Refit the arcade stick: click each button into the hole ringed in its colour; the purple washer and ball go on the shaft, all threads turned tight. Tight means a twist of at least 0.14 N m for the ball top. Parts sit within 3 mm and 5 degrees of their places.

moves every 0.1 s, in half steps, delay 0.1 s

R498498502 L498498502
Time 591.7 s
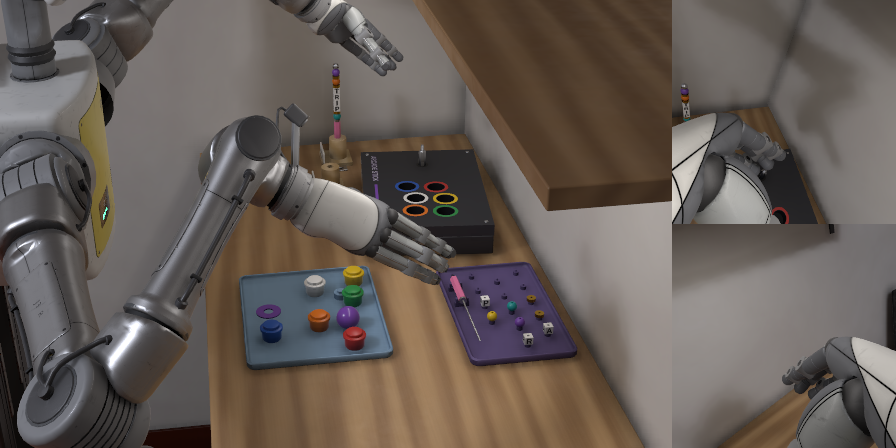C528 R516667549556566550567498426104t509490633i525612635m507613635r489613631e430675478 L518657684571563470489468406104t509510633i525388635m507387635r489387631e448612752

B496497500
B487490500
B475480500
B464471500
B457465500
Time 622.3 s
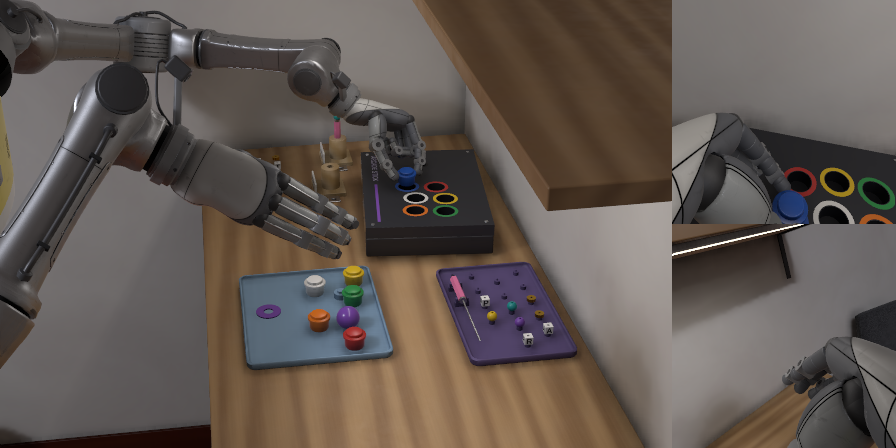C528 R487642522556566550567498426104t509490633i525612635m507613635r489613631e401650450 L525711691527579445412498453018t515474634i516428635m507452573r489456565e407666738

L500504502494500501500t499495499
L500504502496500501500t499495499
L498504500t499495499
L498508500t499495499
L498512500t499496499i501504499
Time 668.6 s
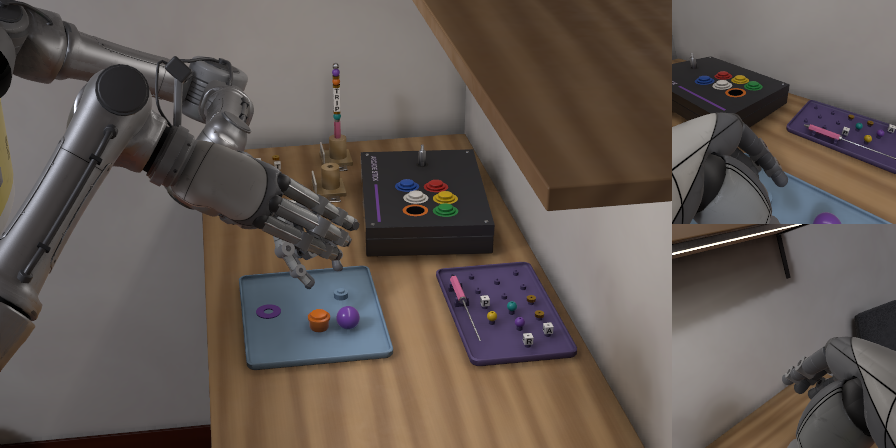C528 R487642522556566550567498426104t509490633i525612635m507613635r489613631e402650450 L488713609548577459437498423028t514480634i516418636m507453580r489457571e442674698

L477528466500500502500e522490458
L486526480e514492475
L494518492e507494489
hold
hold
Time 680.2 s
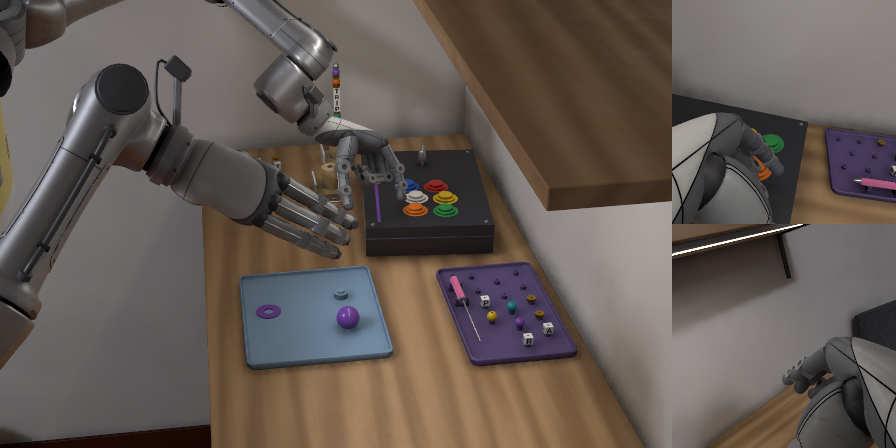C528 R487642522556566550567498426104t509490633i525612635m507613635r489613631e402650450 L510705654521580444412491454052t511497634i516405635m507453580r489456571e427625732

L468504468521532497500t502490493i500510490
L465504463519532496500t503490490i501509492
L462506460519532496500t502490492i500504496
L457508457519532496500t502491495i500504499
L453508454520532494500t500499500i500501500
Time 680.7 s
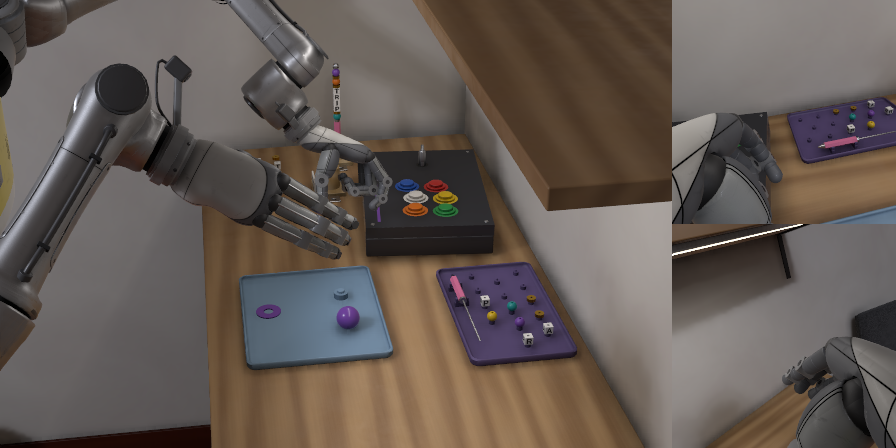C528 R487642522556566550567498426104t509490633i525612635m507613635r489613631e402650450 L501707646509589455402500480028t514481623i517419624m507453580r489456571e430622729

L452508452520534494500t499502504i501504499m500500499r500500499
L452510450521532497500t499505502i500501500m499500500r500500501e530484466
L452508452521532497500t500500498i500501500r500500501
L452508452519532496500t501497497m500500501
L457508457519532496500
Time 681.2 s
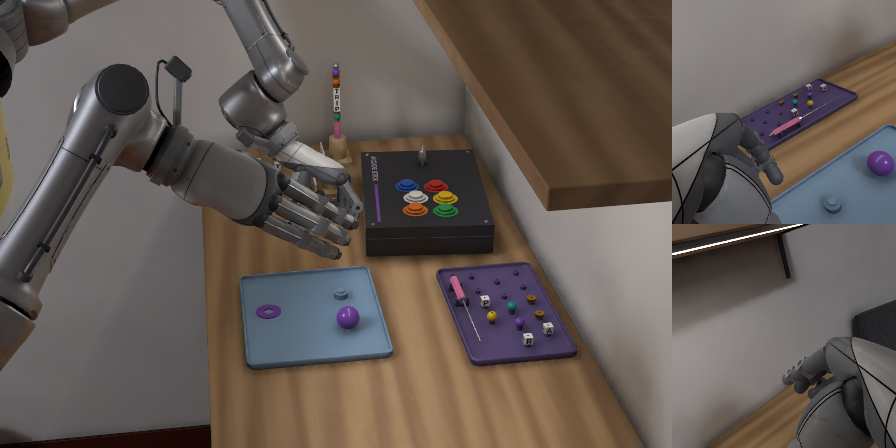C528 R487642522556566550567498426104t509490633i525612635m507613635r489613631e402650450 L489710633502596471401506510028t514481624i517422623m506453580r489456572e436619722

L460510460519532496500t501496499r500500499
L463508463519532496500
L468508468519532496500t500500499
L471508473520532494500t500497499i501504499m500500499r500500499
L471508473519532496500t500499500i500501500m500499500r500500501
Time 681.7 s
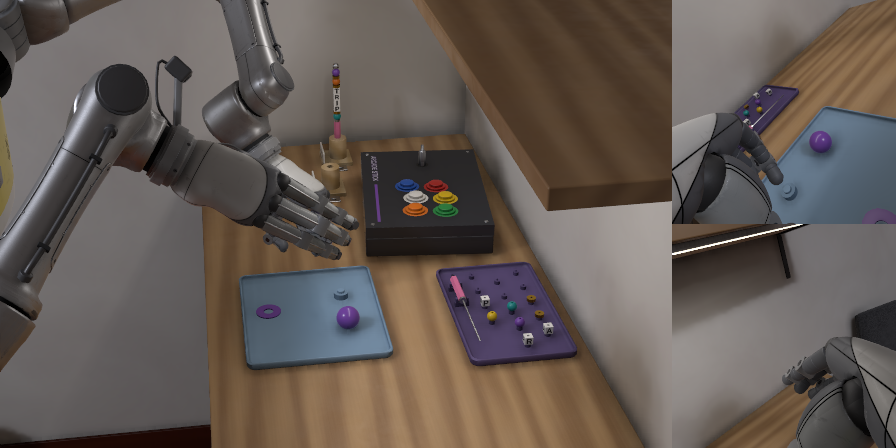C528 R487642522556566550567498426104t509490633i525612635m507613635r489613631e402650450 L480713624500599488408505539024t515478622i517422623m507453580r489456571e442615713

L469512472515526497500t500498500i500502500m500500499r500500499
L468514470511518498500t500500501i500498501m500500501r500500501e524500458
L463526467e525522463
L463532465502502499500
L470532477
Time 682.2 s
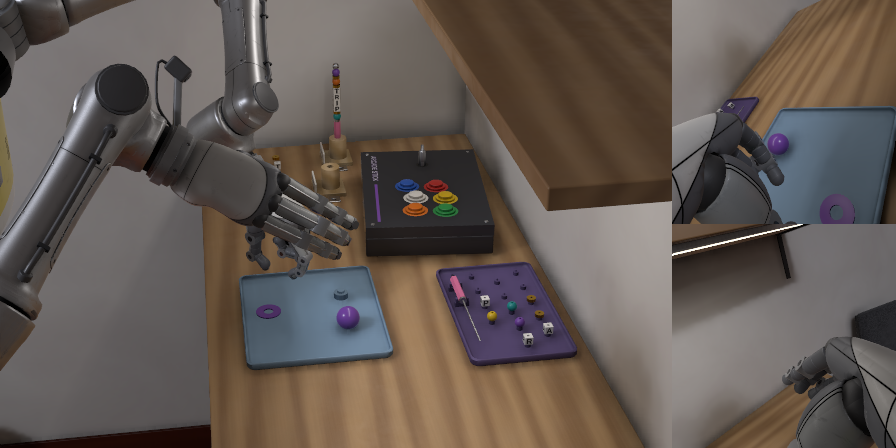C528 R487642522556566550567498426104t509490633i525612635m507613635r489613631e402650450 L472718616501600499416502555022t515476622i517423624m507453581r489456572e449615702

L484524488
L493514496
hold
hold
hold
hold
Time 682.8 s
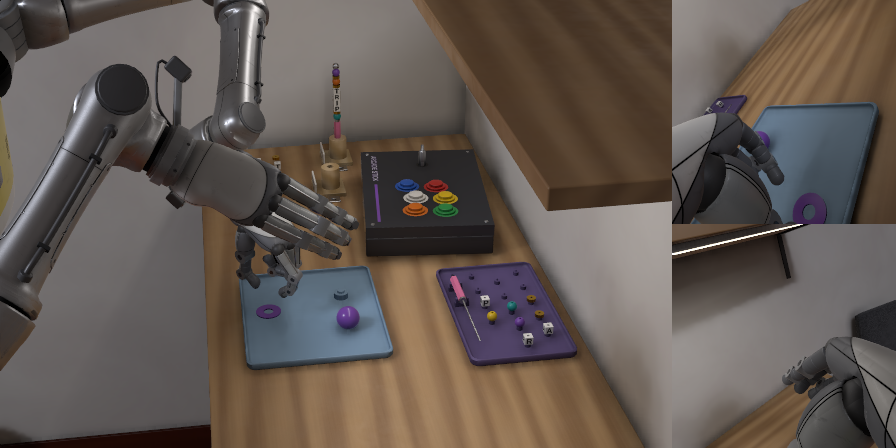C528 R487642522556566550567498426104t509490633i525612635m507613635r489613631e402650450 L469722613502600499416502555023t515476622i517422624m507453581r489456572e451621699

L499498504
L499498506
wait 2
L498500501
hold
L500502502
L500512498
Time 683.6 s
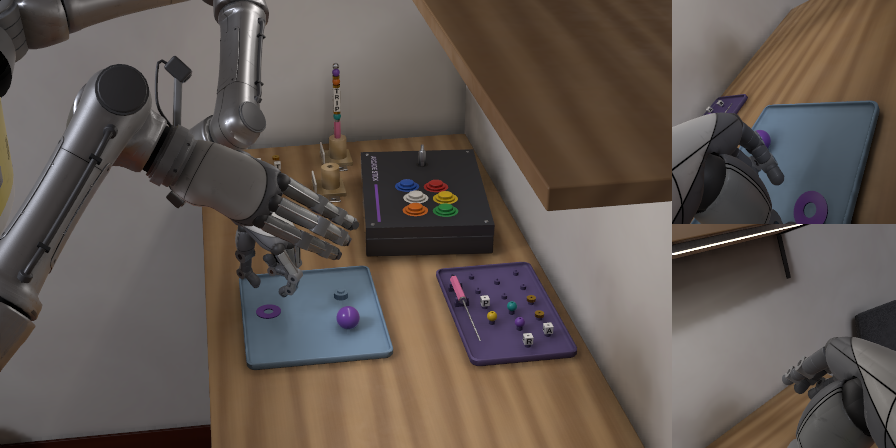C528 R487642522556566550567498426104t509490633i525612635m507613635r489613631e402650450 L469722614502600499416502555023t515476622i517422624m507453581r489456572e451621700

L501524496
L497530493
L496530493
L495526495
L495520497
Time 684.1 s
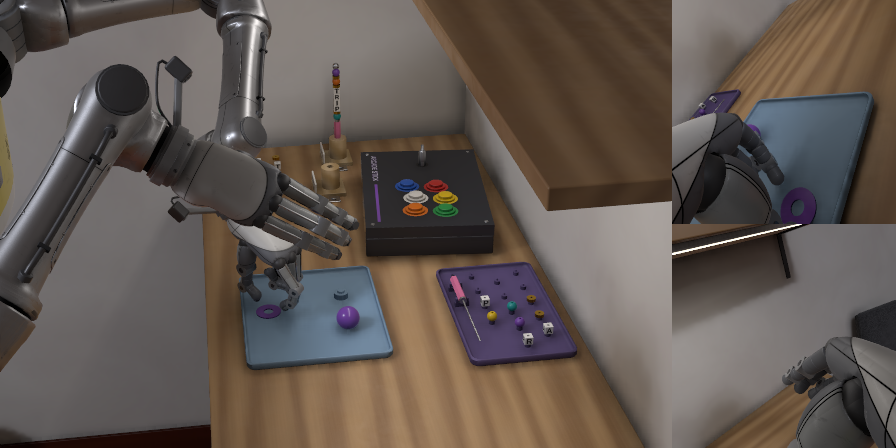C528 R487642522556566550567498426104t509490633i525612635m507613635r489613631e402650450 L469728613502600499416502555023t515476622i517422624m507453581r489456572e452627698

L494512499
hold
L496506499
Li499500500
Lt500498500i499502500
L496504501t501495500i501505500
L496502501
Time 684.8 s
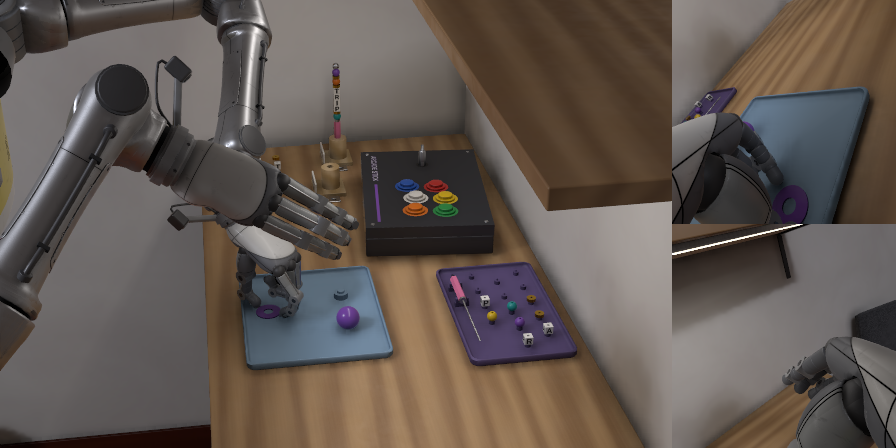C528 R487642522556566550567498426104t509490633i525612635m507613635r489613631e402650450 L469731612502600499416502555023t515476622i517422623m507453581r489456572e453629697

hold
L496500501t500496500i500505500
Lt500496500
Li500505500
Lt500499500i500501500m500500499
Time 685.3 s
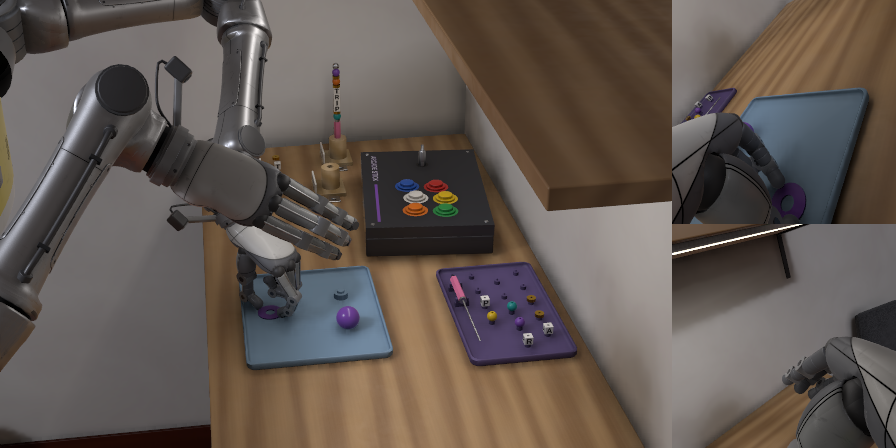C528 R487642522556566550567498426104t509490633i525612635m507613635r489613631e402650450 L469730612502600499416502554015t516471622i517426623m507453581r489456572e453630697

Lt500497499i501504498m500500498r500500498
Lt500495499i501506498m500500496r500500497
Lt500495499r500500497
L498498501t500495499m500500497r500500497
L498484501t500495499m500500497r500500497
L499464504t500495499m500500497r500500497
L507436514m500500497r500500497
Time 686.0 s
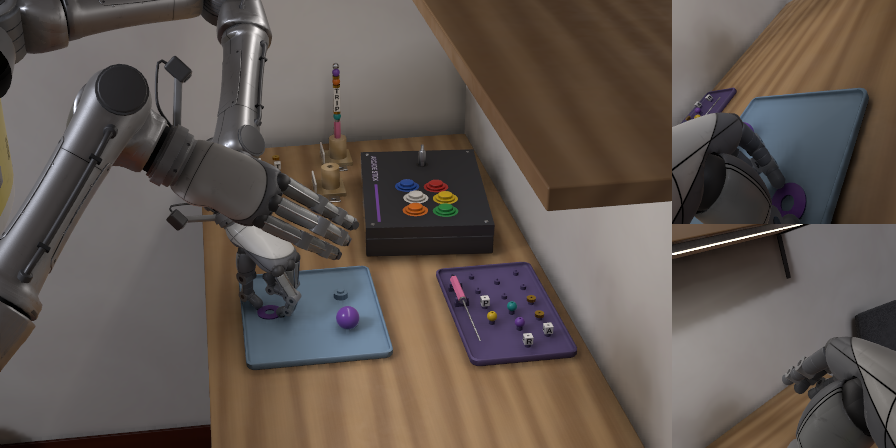C528 R487642522556566550567498426104t509490633i525612635m507613635r489613631e402650450 L468730612502600499416502555015t516471622i518426623m507453576r489456567e452629698

L515418526i501506498m500500497r500499497
L525422543e472412533
L532440557500498502500m500500497r500499497
L535460560500486502500
L535474560500474500500m500499497r500499498
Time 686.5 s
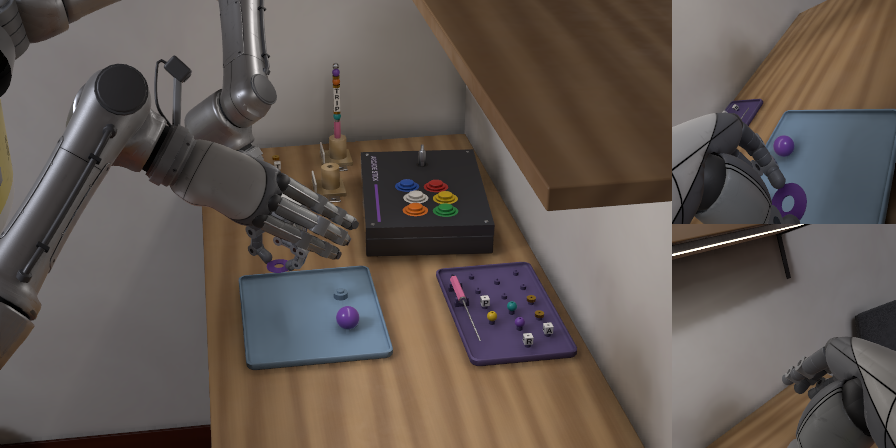C528 R487641522556566550567498426104t509490633i525612635m507613635r489613631e401650450 L474713620502600499416502554015t516471622i518427623m507453571r489455563e447611705

L540482565500468500500
L548484577500466500500
L553486588500468500500m500499499r500499499
L556488595500470500500e470484530
L559488598502470500500e473486527
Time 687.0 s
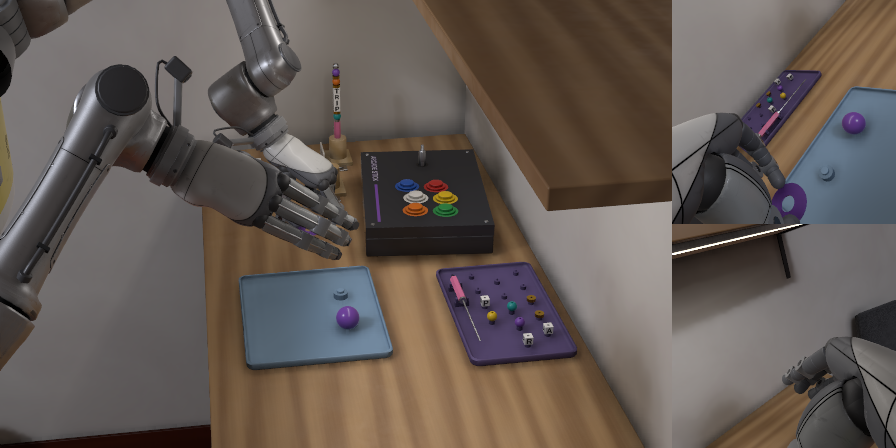C528 R487642522556566550567498426104t509490633i525612635m507613635r489613631e401650450 L485708638501600499405502530016t516471622i518427623m507452568r489454561e439607715

L560488596502472500500e476492525
L558490596500472500500e479496522
L560490596500472500500
L560490596500472500500
L560488596500470500500
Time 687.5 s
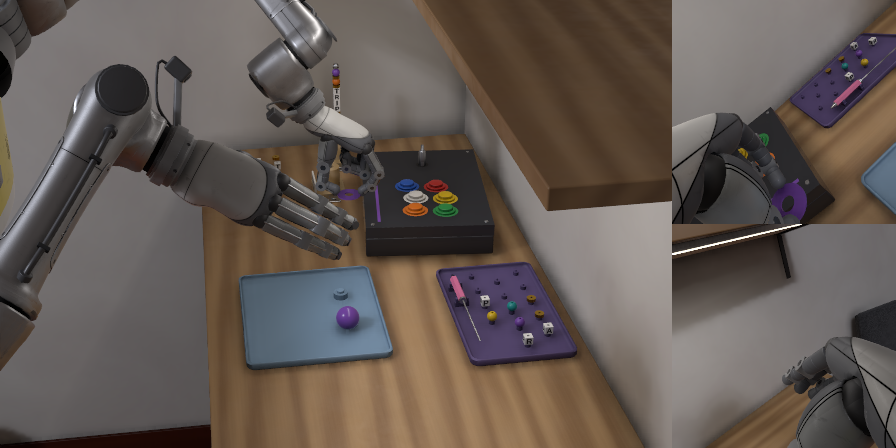C528 R487642522556566550567498426104t509490633i525612635m507613635r489613631e402650450 L501705663501600499400501505016t516471622i518427623m507451568r489454560e432604721

L557490597500470500500
L558490596502470500500
L556490593502472499500
L555490589500470498500
L548492577500468498500
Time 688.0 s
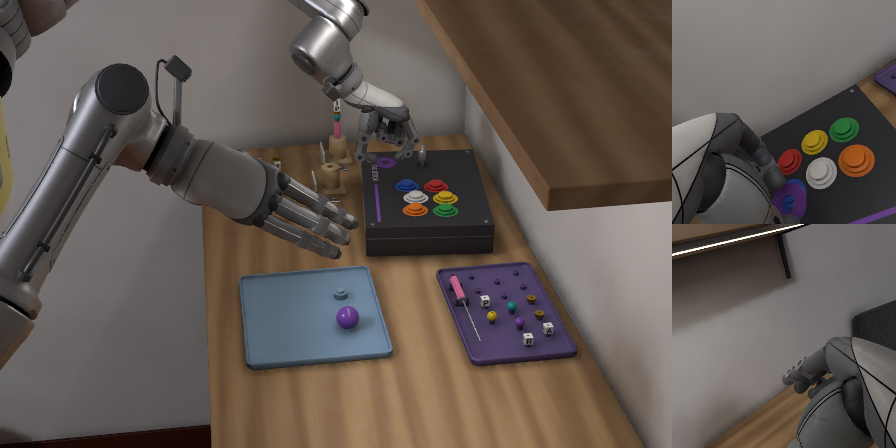C528 R487642522556566550567498426104t509490633i525612635m507613635r489613631e402650450 L517703688500600500402500478016t516471622i518427623m507451568r489454560e430606724

L539494562500468500500
L532496555502474500500
L531500552502482499500
L531504552500490498500
L529510550e514526493
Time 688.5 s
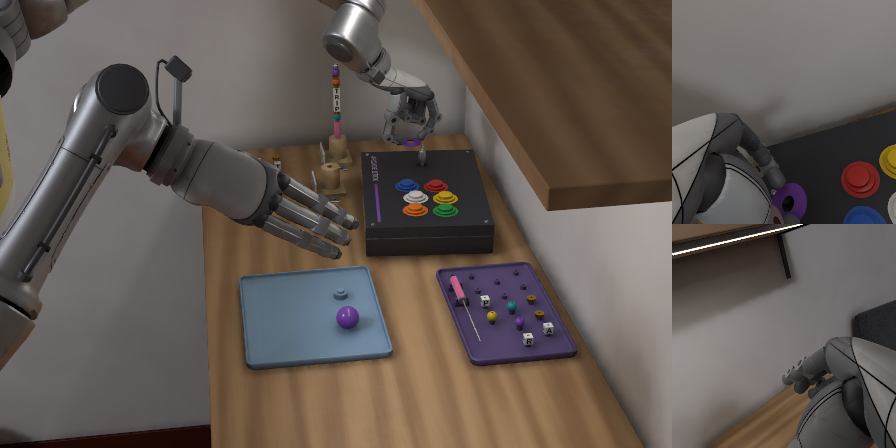C528 R487642522556566550567498426104t509490633i525612635m507613635r489613631e402650450 L528702705500600500410499455016t516471622i518427623m507451568r489454560e433610722

L521514536
L512516521
hold
hold
L496498501
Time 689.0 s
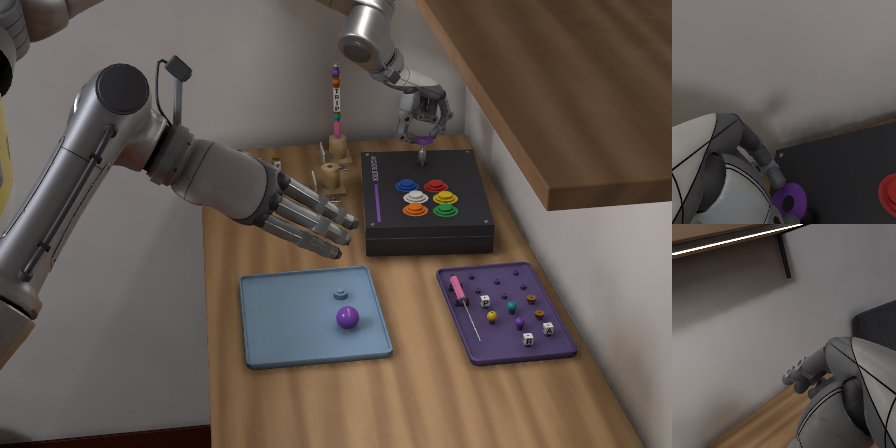C528 R487642522556566550567498426104t509490633i525612635m507613635r489613631e401650450 L533705713500600499411499454016t516471622i518427623m507451568r489454560e435615722

hold
hold
hold
L498498500
L499498498
hold
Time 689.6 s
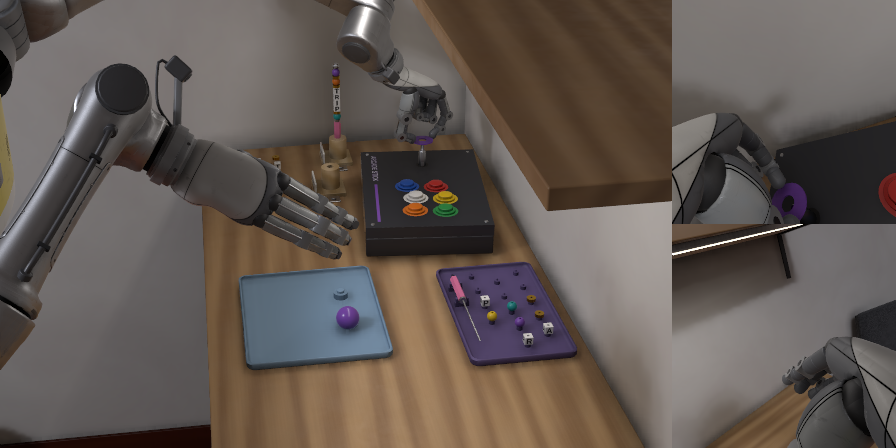C528 R487642522556566550567498426104t509490633i525612635m507613635r489613631e401650450 L533705713500600500411500454016t516471622i518427623m507451568r489454560e435615722

hold
hold
L496508501
L495518503
L497522503
L498522501
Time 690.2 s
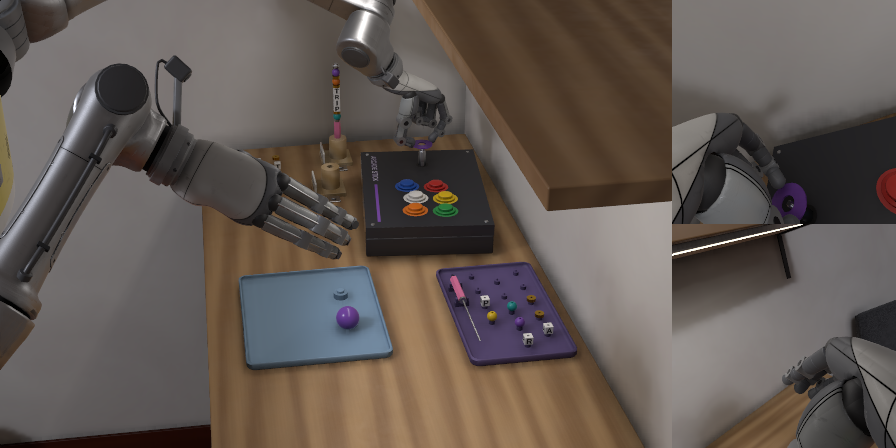C528 R487642522556566550567498426104t509490633i525612635m507613635r489613631e401650450 L533708713500600500411500454016t516471622i518427623m507451568r489454560e435616722

L498520500
L496522499
L498522500
L498522500
L498518500
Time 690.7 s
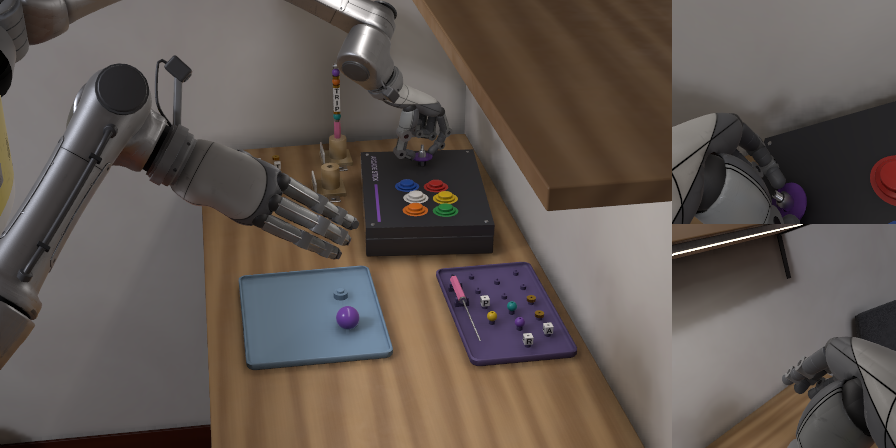C528 R487642522556566550567498426104t509490633i525612635m507613635r489613631e401650450 L533714713500600500411500454016t516471622i518427623m507451568r489454560e437619721

L498516500i500504499
L498510501t500498500i500501500
Lt500501500i500499500
hold
Lt500502500i500498500
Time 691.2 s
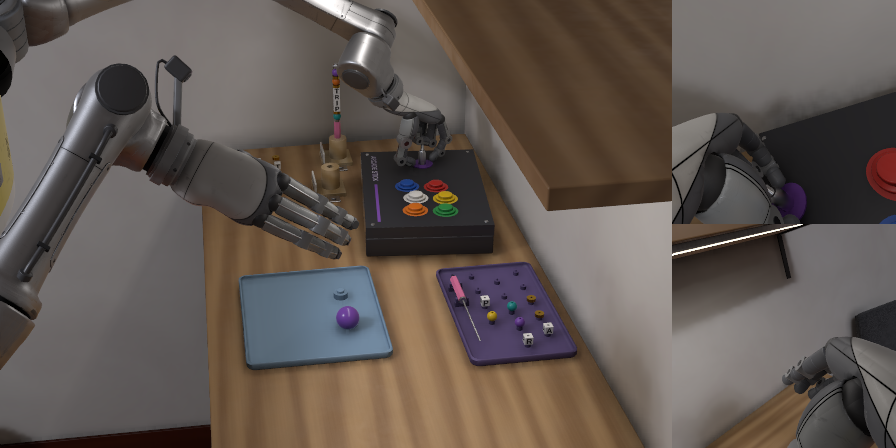C528 R487642522556566550567498426104t509490633i525612635m507613635r489613631e401650450 L533717713500600500411500454016t516471622i518426624m507451568r489454560e437622720

Lt500502500
Lt499504500i499496500
Li499495500
hold
Li500497500
L498496500i500498500
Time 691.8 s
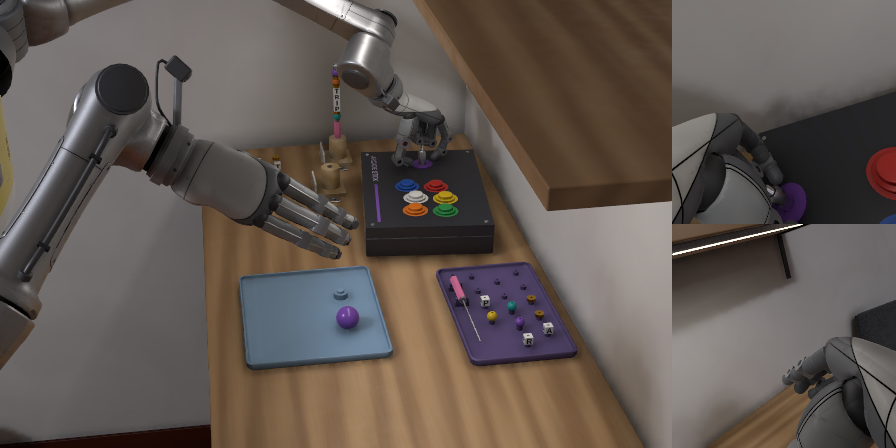C528 R487642522556566550567498426104t509490633i525612635m507613635r489613631e401650450 L533717713500600500411500454023t515475622i517421623m507451568r489454560e437622720

L498486500
L496472499t500501500i500501500m500501502r500501502
L496452499i500502500m500502507r500501505
L496440499m500502508r500501506
L496442493m500501508r500501506
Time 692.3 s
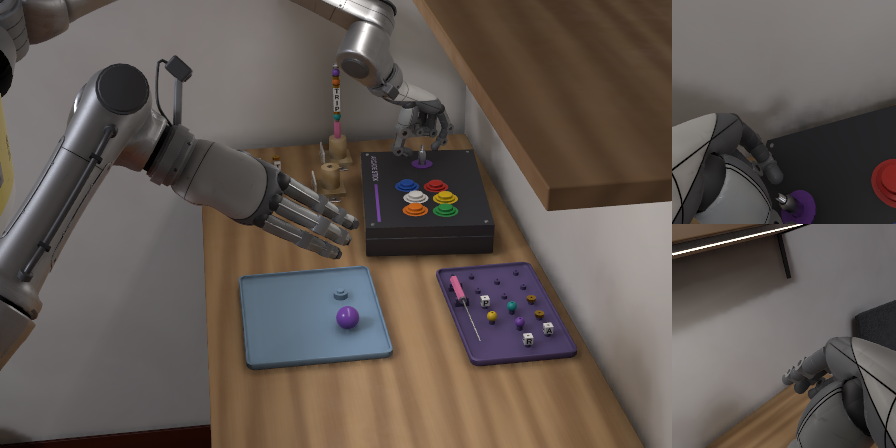C528 R487642522556566550567498426104t509490633i525612635m507613635r489613631e401650450 L533710713500600500411500454023t515476622i517421623m507453572r489455564e436619721

L495456487i500501500m500500506r500501505
L493470484r500502504
L493484486r500501503
L494494490
Lm500500501
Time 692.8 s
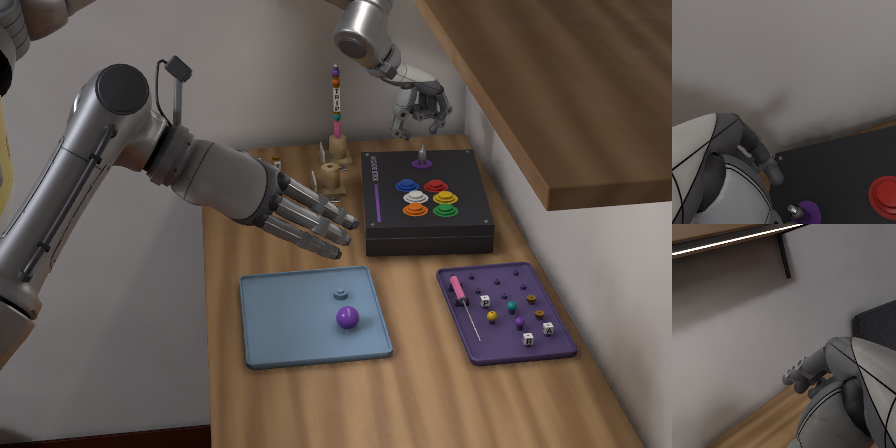C528 R487642522556566550567498426104t509490633i525612635m507613635r489613631e401650450 L532702710500600500411500454023t515476622i517422623m507453580r489457571e434612722

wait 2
Lt500500501i500498502
Lt499506506i499491508
Lt496517511i498479512
Lt494528510i499471509
Lt496526505i501476503
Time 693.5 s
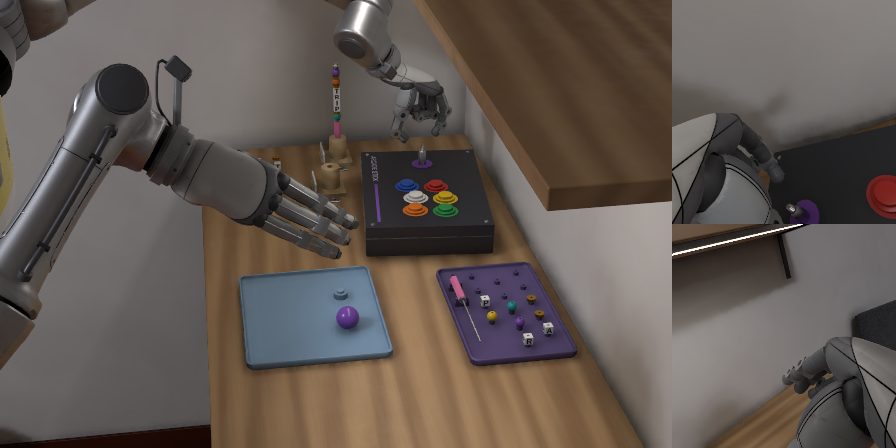C528 R487642522556566550567498426104t509490633i525612635m507613635r489613631e401650450 L532702709500600500411500454034t514483629i516412632m507453580r489456571e434612722

hold
Lt499508498
hold
hold
L497496497t500499500i500502500
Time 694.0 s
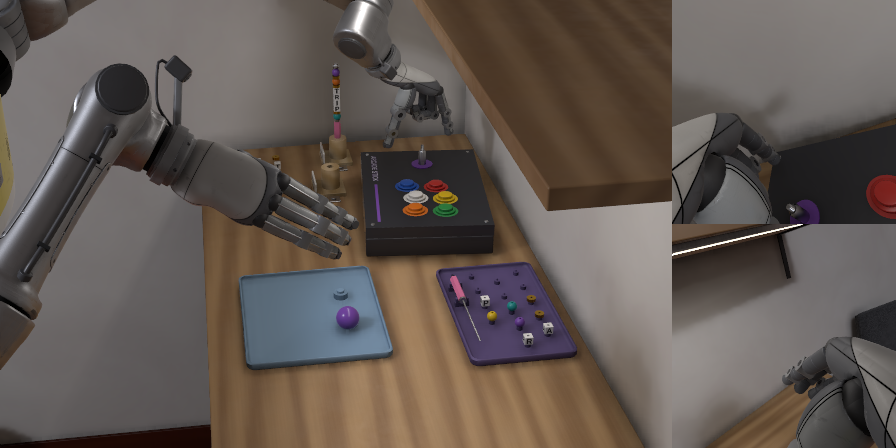C528 R487642522556566550567498426104t509490633i525612635m507613635r489613631e401650450 L532702709500600500411500454073t509509633i517388634m507453580r489456571e434612722

L494492488t501494501i500508501
L489488475t502490501i500511501
L483490451500504500500t502489501i500512501
L477496431500508500500t502489500i500511500
L471502419500516500500t502490500i500511500e513480478
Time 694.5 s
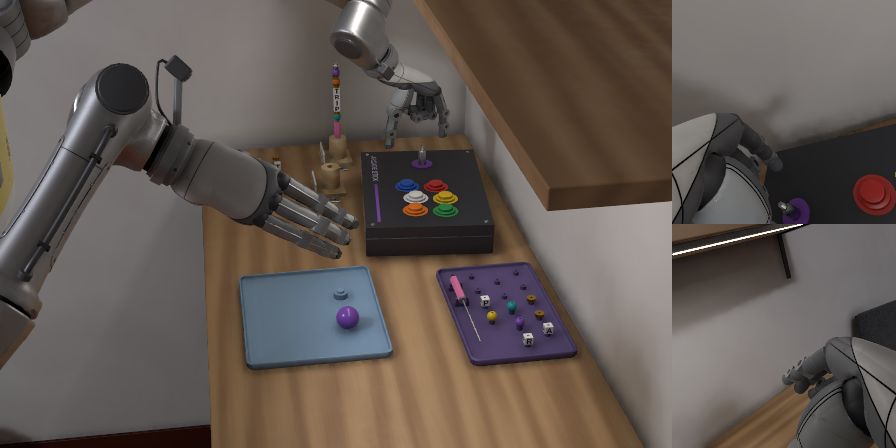C528 R487642522556566550567498426104t509490633i525612635m507613635r489613631e401650450 L530701704500600500411500455058t510500634i517399635m507453580r489456571e434610721

L471504413500526500500t502489500i500511500e512488482
L469506404500530500500t502489500i500511500e512492482
L466508400500528502500t502490500i500505500
L464508397500524502500t500497500i499505500
L464510397500522500500t500499500
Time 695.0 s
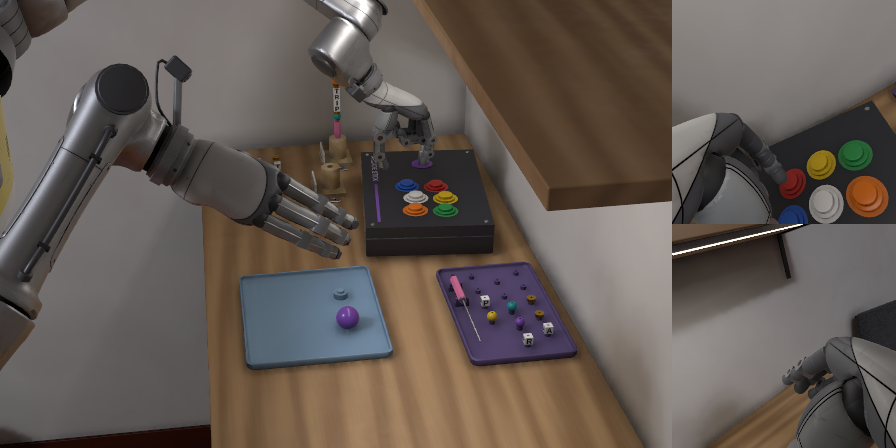C528 R487642522556566550567498426104t509490633i525612635m507613635r489613631e401650450 L523702681500600500403500474034t513484634i517416635m507453580r489456571e437606717

L465510395500522500500t500499500i500502500
L466508398500522500500
L465508395498524500500t500501500i501501500
L464510397498524501500t500496500i500506500m500500498r500500499e529502455
L464510397500522502500t500499500i499500500m499500500r500500501
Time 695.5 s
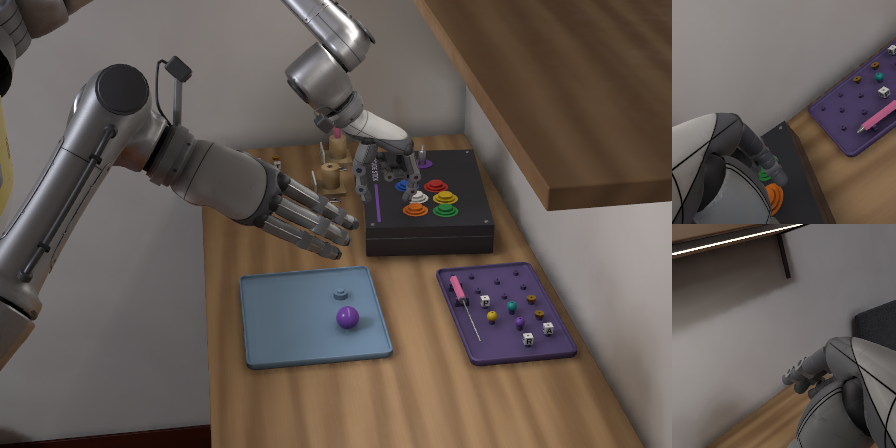C528 R487642522556566550567498426104t509490633i525612635m507613635r489613631e402650450 L514705653501600500400501495031t513482634i517418635m507453580r489456571e443605708

L464510397500522500500t500498500i500501500
L466510398500524500500i500497500m500500501r500500501
L467510404498526500500
L471510413498528500500
L472512426498530500500
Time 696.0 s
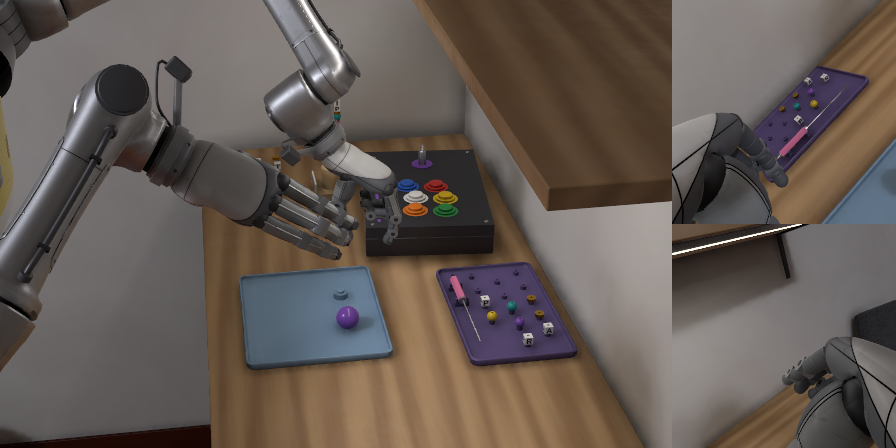C528 R487642522556566550567498426104t509490633i525612635m507613635r489613631e402650450 L506708626500600500401500516029t513481634i517419635m507453580r489456572e450607695

L476514435500522500500
L479516440
L480522446
L482528455498500500500e518526457
L488528471
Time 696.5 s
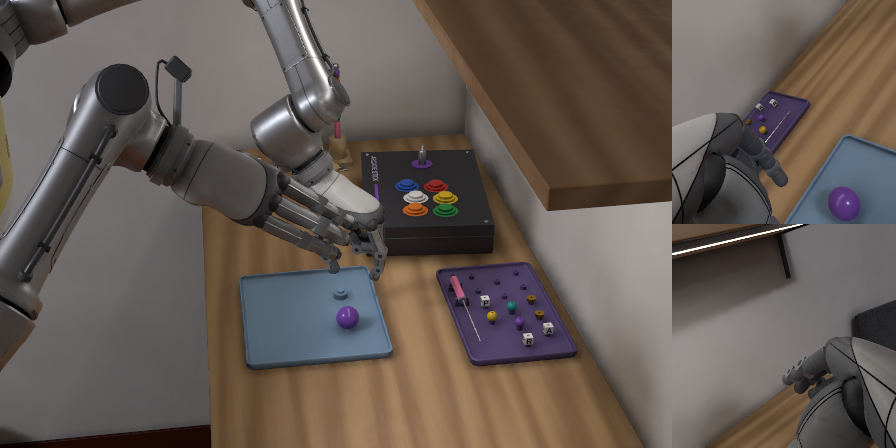C528 R487642522556566550567498426104t509490633i525612635m507613635r489613631e402650450 L500713609500600501405500531029t513481634i516418635m507453580r489456572e455611684

L493522486
L497512497
L498504501
hold
hold
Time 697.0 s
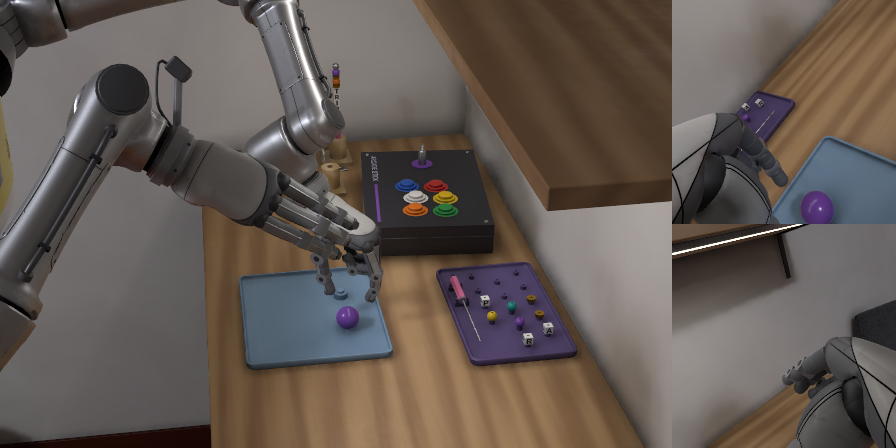C528 R487642522556566550567498426104t509490633i525612635m507613635r489613631e402650450 L499718604500600500405500531029t513481634i516418635m507453580r489456572e457615680

L496508493
L495518487
L495526485
L496526489t501498500i500502500
L496526493t501495500i500505500
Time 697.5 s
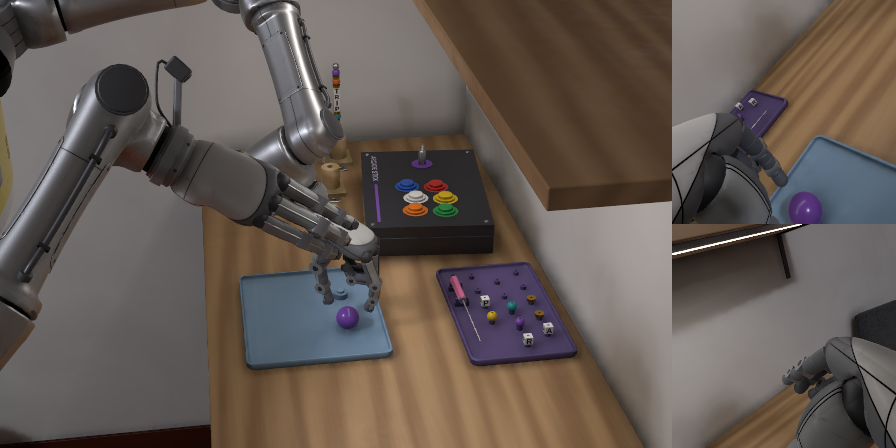C528 R487642522556566550567498426104t509490633i525612635m507613635r489613631e402650450 L499721602500600500405500531029t513481634i516418635m507453580r489456572e458618678

L495520497
L496510499t501495500i500505500
Lt501496500i500505500
L498500501t501496500i500505500
Lt501496500i500505500
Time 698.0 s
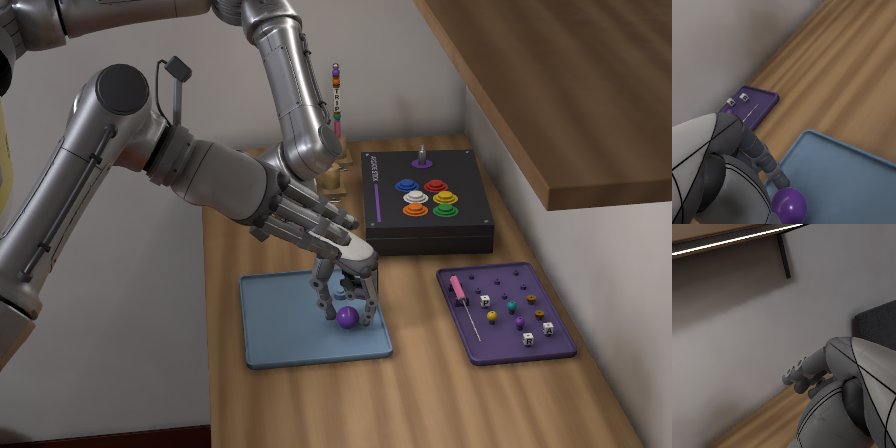C528 R487642522556566550567498426104t509490633i525612635m507613635r489613631e402650450 L498726600500600500405500531020t514475634i517424635m507453580r489456572e459621676

Lt500499500i500502500
Lt500495499i500506499m500500499r500500498
Lt501490497i501510497m500500496r500500497
Lt501489497i501511497r500500497
L498496501t501488497i502512497m500500496r500500497
L498480501t501488498m500500497r500500497
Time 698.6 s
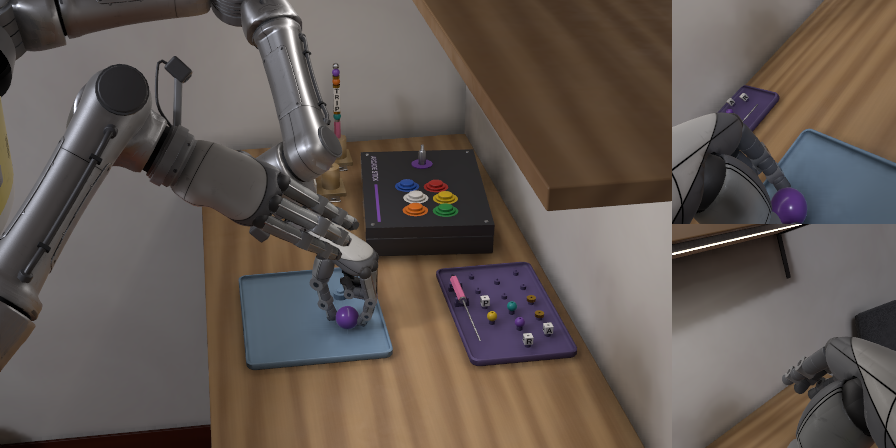C528 R487642522556566550567498426104t509490633i525612635m507613635r489613631e402650450 L498726600500600500405500531017t515473634i516427635m507453577r489456569e459622676

L499460504t500488498m500500497r500500497
L504436519t501488498m500500497r500500497
L509422539t501488497m500500497r500499497
L514432555t501488497m500500497r500499497
L515454559500496500500t501488497m500500497r500499497
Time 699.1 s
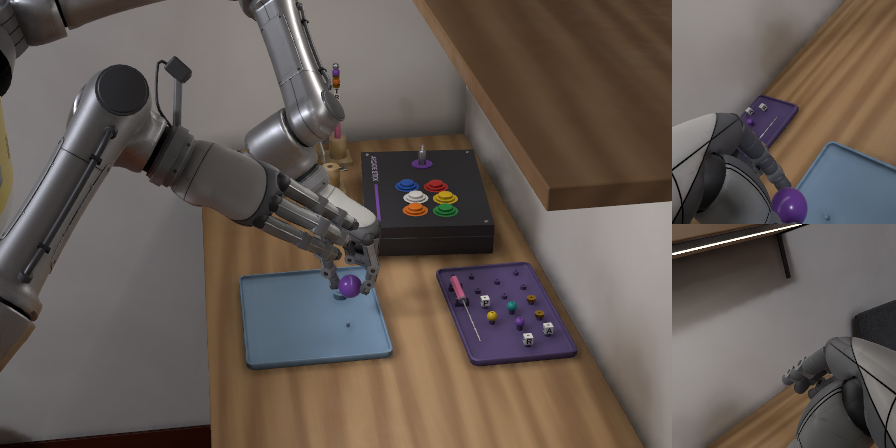C528 R487642522556566550567498426104t509490633i525612635m507613635r489613631e402650450 L500713606500600500405500531016t515473634i517427635m507453572r489456564e457613681

L513474548500482502500t501488497i501512497m500499497
L510484537500468502500t501488497r500499498
L507488532500462500500t501488497e499492494
L508488535500462498500t501488497m500499499r500499499
L511488542502462500500t501488497r500499499
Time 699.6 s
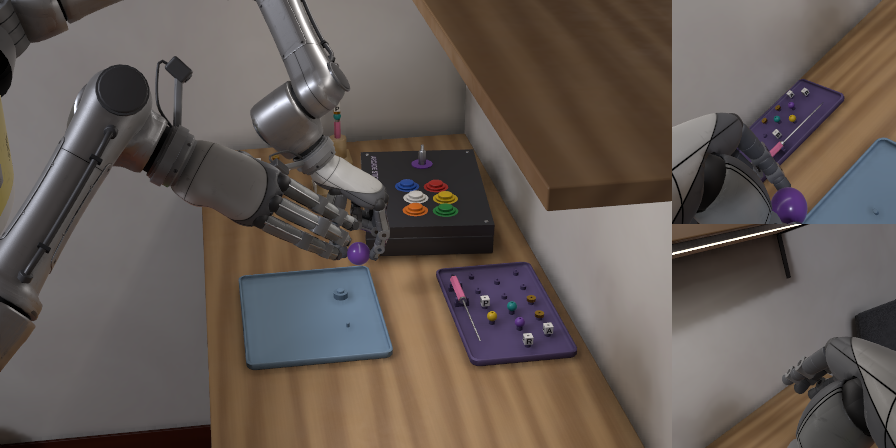C528 R487642522556566550567498426104t509490633i525612635m507613635r489613631e401650450 L503707617500600499400500509017t515473634i517427635m507452568r489454561e453607688

L512490548502460500500t501488497
L514492557500462500500t501488498
L517492561500462500500t501488498
L519492568502462500500t501488497
L521492569502462500500t501488497
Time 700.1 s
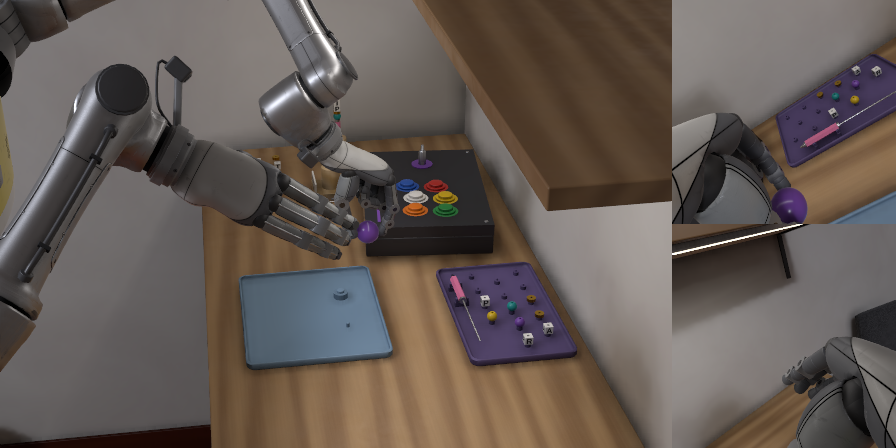C528 R487642522556566550567498426104t509490633i525612635m507613635r489613631e402650450 L507705630500600499403500474017t515473634i517427635m507451568r489454560e452606690

L519492570500462500500t501488497
L519492570500462500500t500488497
L520490572500462500500t500488497
L521490570502462500500t500488497
L521490570502462500500t500488497
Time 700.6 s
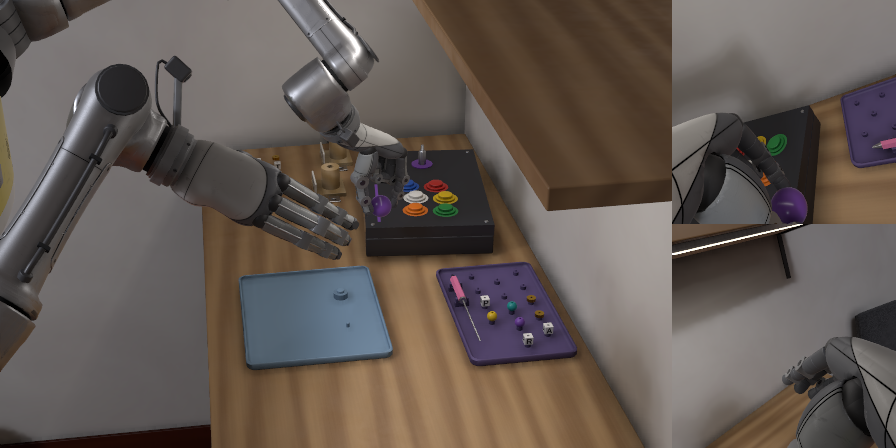C528 R487642522556566550567498426104t509490633i525612635m507613635r489613631e402650450 L513703648500600499418499443017t515473634i517427635m507451568r489454560e450606695

L519492570500462500500t500488497
L519492570500462500500t500488497
L519492570500462500500t500488497
L521490570500462498500t500488497
L521490570502462499500t500488497
